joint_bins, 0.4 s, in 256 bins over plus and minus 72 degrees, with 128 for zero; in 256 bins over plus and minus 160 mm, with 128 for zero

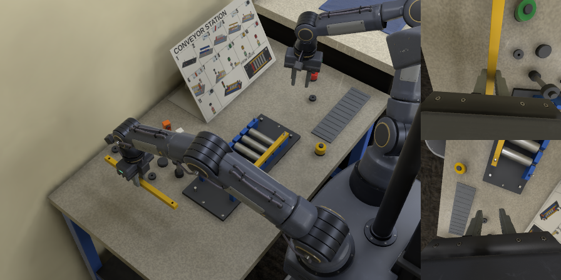R joints 37 22 47 103 -38 70 -92, 429 -261 217, 0 1 -100, 90 43 0, 32. L joints 4 58 -7 54 -15 66 -1, 634 289 93, 0 0 -100, 2 -100 0, 15. Torso joints 529. Base. Camera -188 850 1447, 43 -47 -77, -76 -65 -3

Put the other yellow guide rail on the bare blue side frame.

128 128 128 128 128 128 128 75 123 118 136 135 121 134 116 0 128 128 128 128
